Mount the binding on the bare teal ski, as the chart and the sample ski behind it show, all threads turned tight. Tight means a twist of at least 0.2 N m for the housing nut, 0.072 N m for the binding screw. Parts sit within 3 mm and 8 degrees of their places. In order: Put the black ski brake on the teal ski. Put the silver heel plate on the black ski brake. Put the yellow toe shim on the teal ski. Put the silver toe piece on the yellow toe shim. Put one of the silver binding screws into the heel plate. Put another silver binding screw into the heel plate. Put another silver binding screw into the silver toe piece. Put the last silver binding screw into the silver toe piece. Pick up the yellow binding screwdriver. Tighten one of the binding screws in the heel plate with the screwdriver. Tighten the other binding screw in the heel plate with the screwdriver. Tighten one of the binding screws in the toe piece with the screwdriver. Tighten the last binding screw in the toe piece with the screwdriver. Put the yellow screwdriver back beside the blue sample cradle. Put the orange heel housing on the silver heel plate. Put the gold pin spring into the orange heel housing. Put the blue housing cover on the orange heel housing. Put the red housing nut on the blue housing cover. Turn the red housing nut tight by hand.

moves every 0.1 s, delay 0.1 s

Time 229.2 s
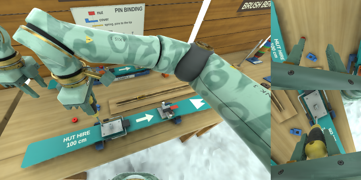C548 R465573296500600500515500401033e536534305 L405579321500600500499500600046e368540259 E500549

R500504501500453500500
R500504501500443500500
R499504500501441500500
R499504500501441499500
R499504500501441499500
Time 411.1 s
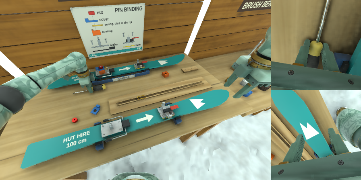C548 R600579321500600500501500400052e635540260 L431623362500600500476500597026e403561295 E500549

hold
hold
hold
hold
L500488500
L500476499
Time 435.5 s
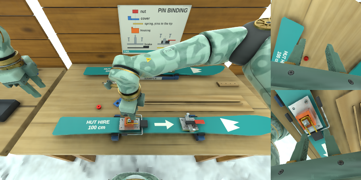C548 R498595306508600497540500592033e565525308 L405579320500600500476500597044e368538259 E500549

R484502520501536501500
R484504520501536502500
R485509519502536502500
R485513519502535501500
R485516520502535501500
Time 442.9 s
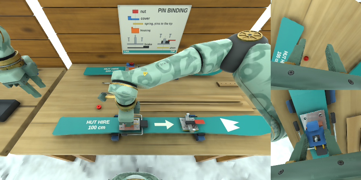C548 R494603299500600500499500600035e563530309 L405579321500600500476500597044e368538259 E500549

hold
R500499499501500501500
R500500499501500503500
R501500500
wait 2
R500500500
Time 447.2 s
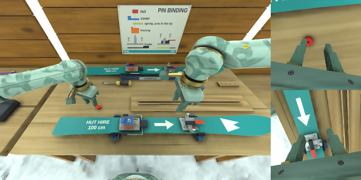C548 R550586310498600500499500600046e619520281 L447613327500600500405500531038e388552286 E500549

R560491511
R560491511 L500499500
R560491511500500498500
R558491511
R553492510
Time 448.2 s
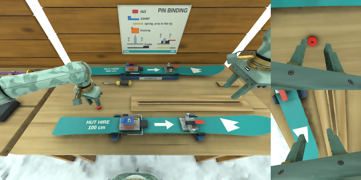C548 R598579320499600500500500600046e635525257 L448614328500600500404500528038e388552286 E500549

R500500500
hold
hold
L504510502
L507520504
L506520503
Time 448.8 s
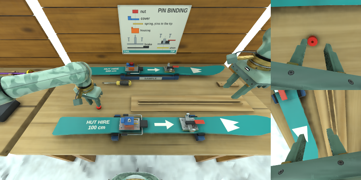C548 R598579320500600500500500600046e635525257 L449617329500600500404500528038e390555288 E500549

L503513502
L501507500
hold
hold
L500499500501500500475
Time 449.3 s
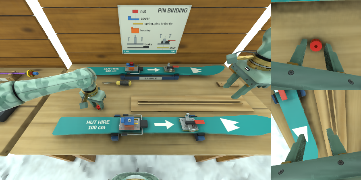C548 R598579320500600500500500600046e635525257 L451622329500600500404500528038e391557288 E500549

hold
L500500499500500500500
hold
hold
hold
L504488497500499500500
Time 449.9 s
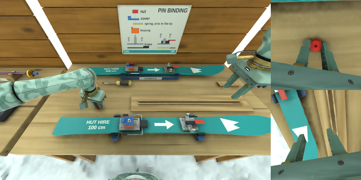C548 R598579320500600500500500600046e635525257 L451622329500600500404500528024e391557288 E500549

L510475494500498500500
L523469485500496500500
L536468476500494500500
L542466472500492500500
L544465470499491499500
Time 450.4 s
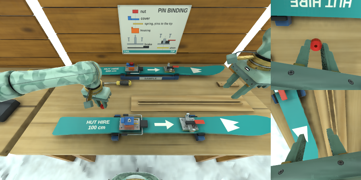C548 R598579320500600500500500600046e635525257 L465606320500600501402499519024e397548294 E500549

L545465469499491499500
L546467469499492500500
L547477468499492500500
L545489469499491499500
L533501477500493499500e532498511
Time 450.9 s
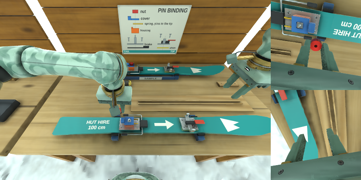C548 R598579320500600500500500600046e635525257 L489593303499600500400499502024e417533305 E500549

Re499498501 L519508487
L508507495500499499500
hold
L500500499
hold
L500500500
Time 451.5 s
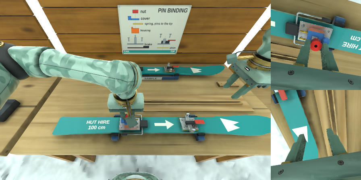C548 R598579320500600500500500600046e635524257 L495595299500600500400500499024e422535307 E500549

L501501500
L502503500499501500500
L502504500
L501504500
L500504500
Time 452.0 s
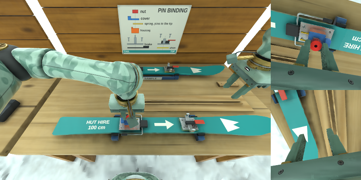C548 R598579320500600500500500600046e635524257 L495597299500600499400500500024e423537307 E500549

L500504500
L500504500
L500504499
L500504499
L500504499
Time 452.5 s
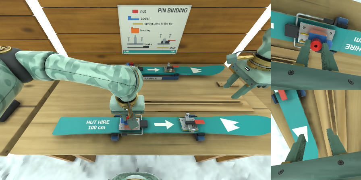C548 R598579320500600500500500600046e635524257 L495600300500600500400500500024e423539307 E500549

hold
L500502499
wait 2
L500501500500525500505
R500499500 L500500500500550500500e499518499
L500500500500558500500
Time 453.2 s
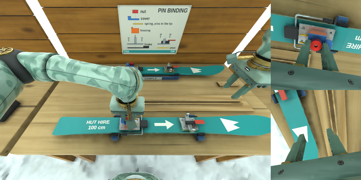C548 R598579320500600500500500600046e635524257 L495600300500600500407500536024e423542307 E500549

L500500500500559500500
L500500500500559500500e500522497
L499500500500559499500
L499500500500558499500e500522496
L499500500500558500500
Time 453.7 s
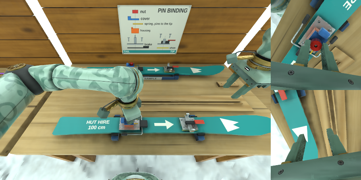C548 R598579320500600500500500600046e635524257 L495600300500600500481500598024e423554305 E500549

L500500500500558500500e504520496
L500500499500558500500
L500501499501559500500e504522494
L500501499500559500500
L500501499500558500500
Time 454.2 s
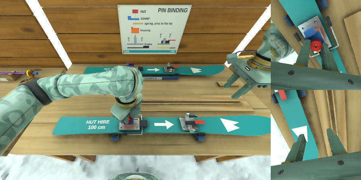C548 R598579320500600500500500600046e635524257 L495600300499600500586500551023e425564302 E500549

L500501499500559500500e501509496
L500501499500559500500e499504498
L500501499500558500500e499503499
L499501499500559500500e499503499
L499501500499558500500e499502499
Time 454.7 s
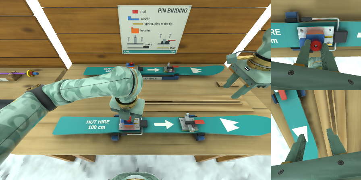C548 R598579320500600500500500600046e635524257 L495600300500600501589500454023e425567301 E500549

L499501500500559500500e499501499
L499501500500559500500e499501500
L499501500500559500500e500501500
L499501500500554500510e500501499
L499501500500534500500
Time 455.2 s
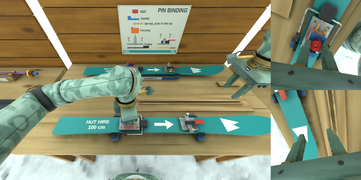C548 R598579320500600500500500600046e635524257 L495600300501600500489500401028e425567301 E500549

hold
hold
L501499499500496500500
L500498499500475500500
L500497499500453501500
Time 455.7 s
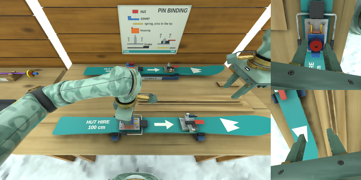C548 R598579320500600500500500600046e635524257 L496600299501600500486500401033e425566302 E500549

L500497499500443501500
L500498500500441500500e496480506
L500499500500442499500
L500500500500442500500
L500499499500442500500
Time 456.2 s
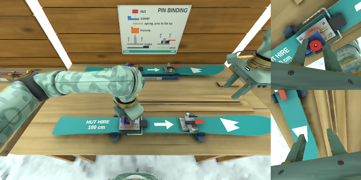C548 R598579320500600500500500600046e635524257 L495599299500600500581500441033e423553305 E500549

L500499499500442500500e498482503
L500499499500442500500
L500500500500441500500
L500499500500441500500
L500499499499441500500e500482501
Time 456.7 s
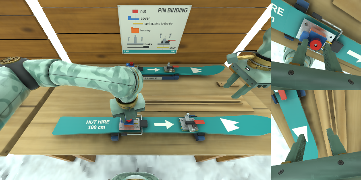C548 R598579320500600500500500600046e635524257 L495599300500600501588500547033e423541307 E500549

L500499499499442500500
L500499499500442500500
L500500499500442500500
L500500499500442500500e502483500
L500499500500442500500
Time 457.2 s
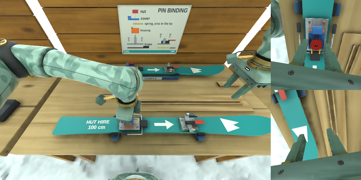C548 R598579320500600500500500600046e635524257 L495600300500600500496500600033e424531307 E500549

L500499500499441500500
L500499499499441500500
L500500499500442500500
L500501499500442500500e505485498
L500502499499446500500
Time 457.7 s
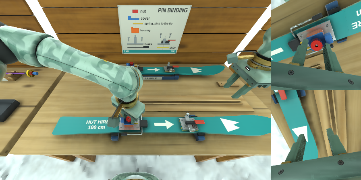C548 R598578320500600500500500600046e635524257 L495599300500600500408500540033e427520306 E500549

L500501499499466500500
L500500500500488500500
hold
hold
L499500500500501500486
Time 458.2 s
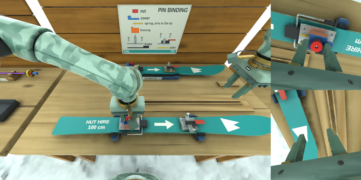C548 R598578320500600500500500600046e635524257 L495600299500600500400500499033e428518305 E500549

L498500501500505500500
L499500501500525500500
L499500501501546500500
L499500501501555500500
L499500501500557500495
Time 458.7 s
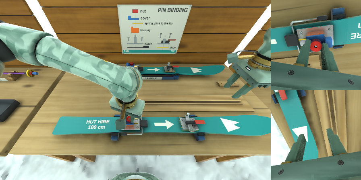C548 R598578320500600500500500600046e635524257 L495600300500600500416500555024e426523306 E500549

L500500501500558500500
L500500500501558499500e494522501
L500500500501558499500
L500500500500558500500
L500500500500558500500
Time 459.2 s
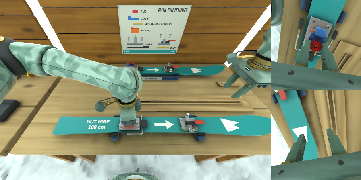C548 R598579320500600500500500600046e635524257 L495600300500600500511500599023e424534307 E500549

L499500500500558499500e496522499
L499500500500558499500
L499500500500558500500
L499500500501557500500e500520498
L499500500501558500500
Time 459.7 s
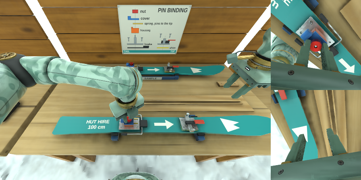C548 R598579320500600500500500600046e635524257 L495600300500600500594500534023e422545306 E500549

L499500500500558500500
L499500500500557500500
L499500500500557499500e500523495
L499500500500558500500
L499500500500557500500
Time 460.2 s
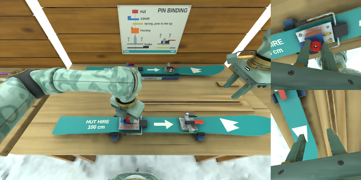C548 R598579320500600500500500600046e635524257 L495600300500600500565500424023e423556304 E500549

L499500500500557500500
L499500500500558500500e503522494
L499501500500554499510
L499501501500533499500
L500501501500511500500
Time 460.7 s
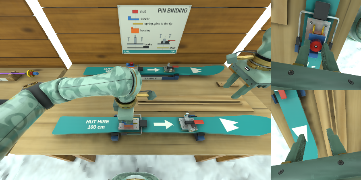C548 R598579320500600500500500600046e635524257 L495601300500600500487500401033e424565302 E500549

hold
L500499499500496500500
L500497499500475500500
L500496499500453500500e497481506
L500497499500443500500e497480506
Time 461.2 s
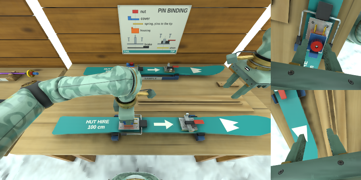C548 R598579320500600500500500600046e635524257 L495600300500600500533500406033e424561303 E500549

L500499499500442500500
L500499499500442500500
L500499499500441500500e498480504
L500499500500441500500
L500499500500442500500
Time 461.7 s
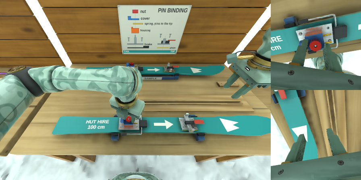C548 R598579320500600500500500600046e635524257 L495600300500600500598500478033e422549306 E500549

L500499500500442500500
L500499499500441500500e500482502
L500499499499442500500
L500500499499442500500
L500500499500442500500
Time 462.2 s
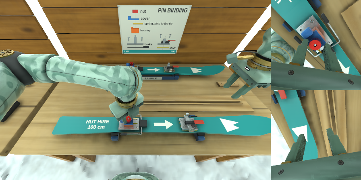C548 R598579320500600500500500600046e635524257 L495600300500600500562500578033e423538307 E500549

L500499499500442500500
L500499499500441500500e503483500
L500499500499442500500
L500500500499441500500
L500499499500442500500
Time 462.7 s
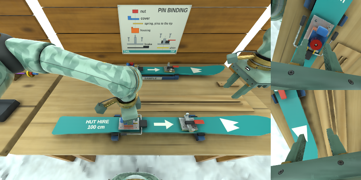C548 R598578320500600500500500600046e635524257 L495600300500600500447500585033e424527306 E500549

L500499499500441500500
L500499499499441500500
L500501499499442500500e507483497
L500502500500446501500
L500501500500467500500
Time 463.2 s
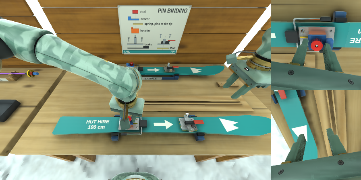C548 R598580320500600500500500600046e635524258 L495601301500600500400500503033e428518306 E500549

L500501499500488500500
hold
hold
L499499499500501500486
L498499500500505500500
